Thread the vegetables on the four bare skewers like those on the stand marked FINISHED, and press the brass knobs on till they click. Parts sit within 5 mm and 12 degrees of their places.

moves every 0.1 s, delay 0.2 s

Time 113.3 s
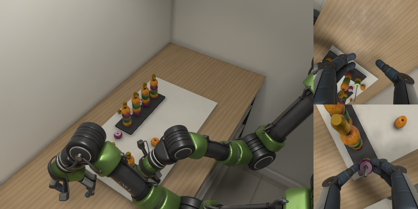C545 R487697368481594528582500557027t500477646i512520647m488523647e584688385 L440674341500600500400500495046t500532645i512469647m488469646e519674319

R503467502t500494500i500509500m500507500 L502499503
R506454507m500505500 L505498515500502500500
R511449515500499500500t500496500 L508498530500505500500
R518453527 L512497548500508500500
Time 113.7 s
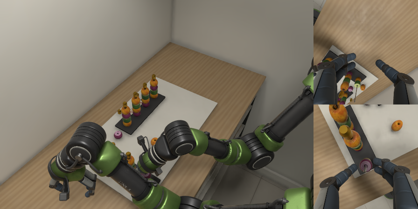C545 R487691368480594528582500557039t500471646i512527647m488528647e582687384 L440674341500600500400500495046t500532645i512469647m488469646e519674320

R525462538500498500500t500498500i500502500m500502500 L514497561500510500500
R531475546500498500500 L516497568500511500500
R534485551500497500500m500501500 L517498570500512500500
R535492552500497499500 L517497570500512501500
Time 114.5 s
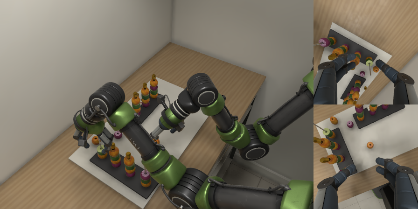C545 R504673396479594526579501562047t500468646i512531647m488531647e582688394 L447673382500600499402500518046t500532645i512469647m488469646e522668337

R534498550 L514529561500511500500
R527501540501498499500 L513538557501510500500
R520506528500499499500 L513544553501509500500
R510506514 L512547550501509501500
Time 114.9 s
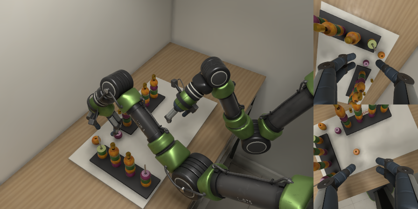C545 R514672412478594526577501564047t500468646i512531647m488531647e589691402 L451678402500600499405500530046t500532645i512469647m488469646e525664347

L511548545501508501500
L507545531
L504539515
L501525504501501500500
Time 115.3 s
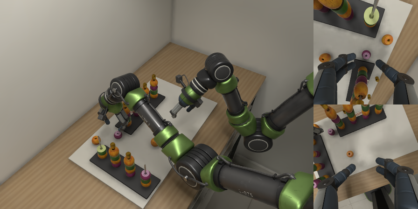C545 R519674420478594526576500565047t500468646i512531647m488531647e592692406 L455696422500600499409500541046t500532645i512469647m488469646e528661353

R501499498
hold
hold
hold
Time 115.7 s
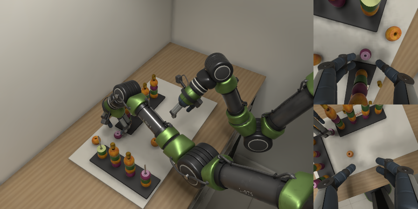C545 R519674420478594526576500564047t500468646i512531647m488531647e592692405 L455705425500600500410500543046t500532645i512469647m488469646e529661354

hold
hold
L500499498
R500500498 L500499497
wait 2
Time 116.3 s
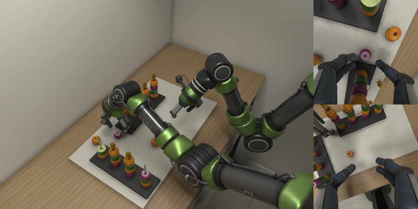C545 R519674420478594526576500564047t500468646i512531647m488531647e592692405 L455705425500600500410500543046t500532645i512469647m488469646e529661354

hold
L501506499
L501514499t500496500i500504500m500504500
L501523498t500495500i500505500
L501526498t500495500i500505500m500505500
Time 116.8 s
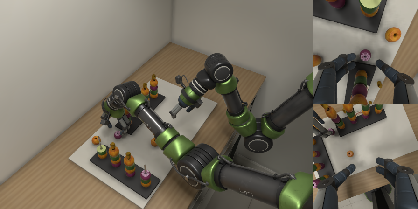C545 R519674419478594526576500564047t500468646i512531647m488531647e592692405 L455705425500600500410500543046t500532645i512469647m488469646e529661353

L501521498t500495500i500505500m500504500
L501513499500500501500t500495500i500505500m500504500
Lt500495500i500505500m500504500
Lt500495500i500505500m500504500
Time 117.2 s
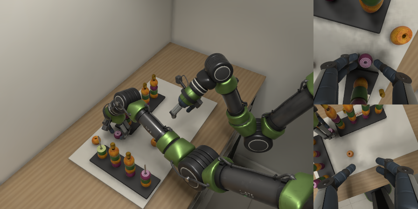C545 R519674419478594526576500564047t500468646i512531647m488531647e592692405 L455713424500600500410500543035t500527645i512474647m488474646e529663353

Lt500501500i500501500m500499500
Lt500497499i500502499m500502499
L500500499t500494498i500504499m500504499
L500499499t500491497i500506498m500506498
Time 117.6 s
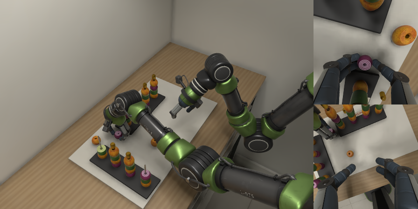C545 R519674419478594526576500564047t500468646i512531647m488531647e592692405 L455714424500600500410500543029t500523646i512478647m488476647e530663353

L500494499m500506499
R499500499 L500486498500499500500t500492498i500506498
R493507497500499500500 L498474492500494500500m500506499
R484516495500498500500 L494464485500489500500
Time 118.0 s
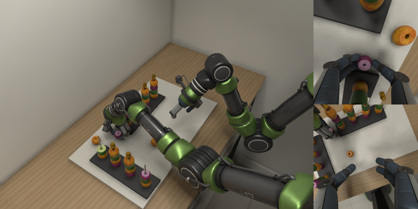C545 R519674419478594526576500564047t500468646i512531647m488531647e592692405 L455714424500600500410500543027t500522645i512479646m488477646e530663353

R474526493500497500500 L491457477500483500500m500507498
R467533492500497501500 L488453473500480500500
R463537491500496501500 L487452470500477500500
R462540491501496501500 L486452469500477500500
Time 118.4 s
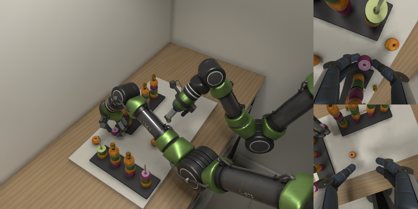C545 R513680418478594525575500566047t500468646i512531647m488531647e593693404 L453702419500600500405500530027t500521645i512479646m488477646e529663352

R462541491501496500500 L487454469500477500500
R466541492500497500500 L487455469500477500500
R476537494500498501500 L487457469499476500500
R488531497 L488463470499477500500
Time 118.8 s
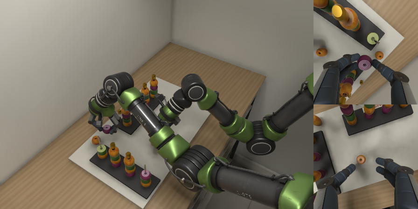C545 R501692415477594525572499569047t500468646i512531647m488531647e594693403 L449688410500600500400499506026t500521645i512479646m488477646e525660351

R497520499500499501500 L490478476499482500500
L494494484500488500500
L497502492
hold
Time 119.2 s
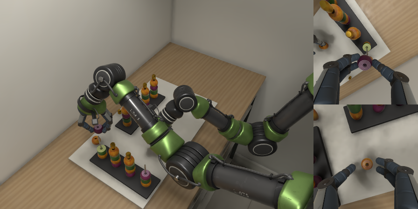C545 R495704414476594524571500570047t500468646i512531647m488531647e595693402 L444675399499600500402499478026t500521645i512479646m488477646e521656351

hold
hold
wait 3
L502499499
hold
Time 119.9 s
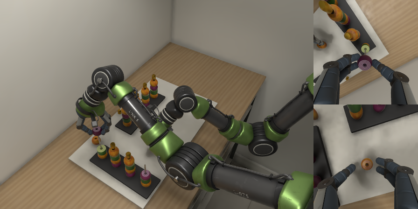C545 R495704414476594524571500571047t500468646i512531647m488531647e596694402 L444676398499600500403500475026t500521645i512479646m488477646e520656350

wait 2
R501506499 L500503499
R501513499 L500509498
R501522499 L500519498
R501526499t500505500i500495500m500496500 L501529499
R501522499m500495500 L501540499
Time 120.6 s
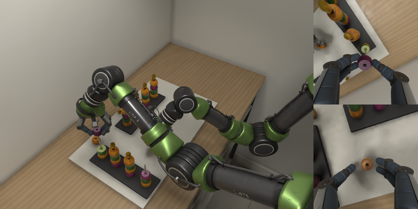C545 R495705414476594524571500571047t500468646i512531647m488531647e596694402 L444677398499600500403499475026t500521645i512479646m488477646e520656350

R501514500t500505500i500495500m500495500 L501545499
Rt500506500i500494500m500495500 L501541499
Rt500506500i500495500m500495500 L501531500500500500500t500495498i500505499m500505499
Rt500506500i500494500m500495500 L501519500t500498500i500502500m500502500
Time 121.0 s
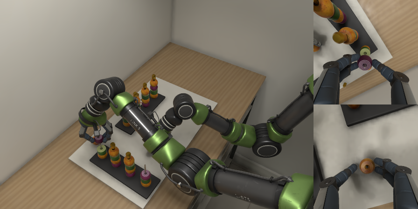C545 R495713414476594524571500571038t500472646i512527647m488527646e600695401 L443690398500600500403500475026t500522645i512479646m488477646e523661348

Rt500501500i500499500m500495500 L501510500t500501500i500499500m500499500
Rt500503499i500497499m500498500 L501501499t500502500i500498500m500498500
R500499499t500507497i500495498m500497498 L501493499t500503500i500496500m500496500
R500494499t500511496i500493498m500495498 L501478498500499500500t500504500i500495500m500496500
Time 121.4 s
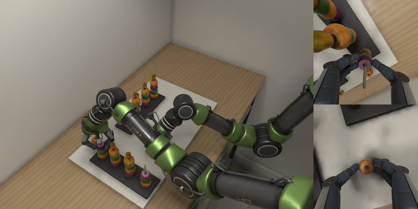C545 R495714414476594524571500571031t500476646i512524647m488524647e600695401 L443698398500600500403500475028t500522645i512478646m488477646e524663347

R500487497t500510497m500494498 L501462496t500507500i500493500m500494500
R499475488i500492498 L500448487502497501500m500497500
R497466475t500508498 L501444475504494502500m500498500
R494459461 L500451458506490503500t500502500
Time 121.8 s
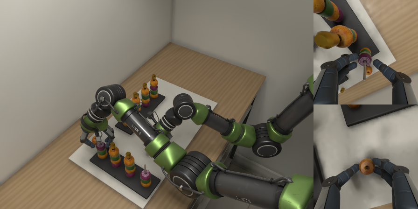C545 R495712414476594524571500571029t500477645i512524647m488524646e599695402 L443693398500600500403500474037t500527645i512473647m488472646e523662347

R491457452 L501463444508486504500t500502500i500498500m500498500
R490457448 L500477433509484505500
R490457446 L500487429510482505500
R491456446 L500494428510482506500
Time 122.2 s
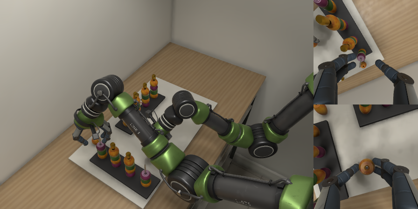C545 R493700403476594524571500571029t500477645i512523647m488524646e593693399 L443676386496600506407498464044t500531645i512470647m488470646e521664343

R491456446 L500496428511482506500
R491456447 L500497428511482506500
R492460449 L500498431510482505500
R494473459 L501502444508485504500
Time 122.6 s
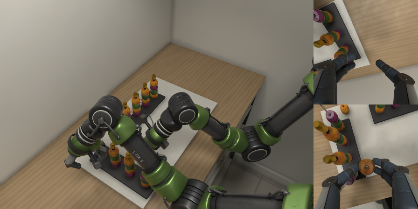C545 R490685384476594524571500571029t500477645i512523647m488524646e582688392 L443672362486598517416498445047t500532645i512469647m488469646e524674329

R496488471 L501506460505490503500
R498498486 L502506479
R500501495
L502500500500499500500
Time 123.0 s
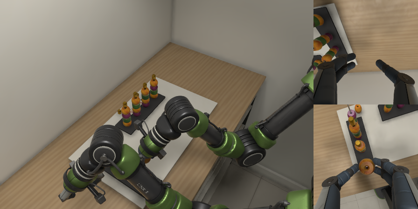C545 R487675369476594525571500571029t500477645i512523647m488524646e574682384 L443673341477594524428500431047t500532645i512469647m488469646e527680318

L501500501
hold
hold
hold
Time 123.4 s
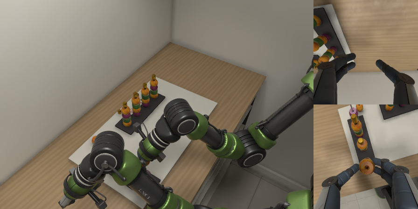C545 R487675368476594524571500571029t500477645i512523647m488524646e574682383 L443674339476594524429500429047t500532645i512469647m488469646e528681317

R502499501
R503499502
hold
R502499501
